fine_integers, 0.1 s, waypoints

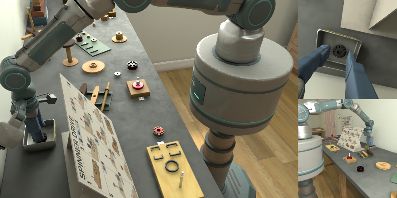R 740 144 41, -1 0 -100, -7 100 0, 45. Base. Camera 501 797 704, -14 -76 -64, -99 17 2
73964,14378,4091,1115,-31340,35,4464,0,0,0

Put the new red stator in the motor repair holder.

74801,12536,11487,1325,-31340,21,5464,86,-43,1
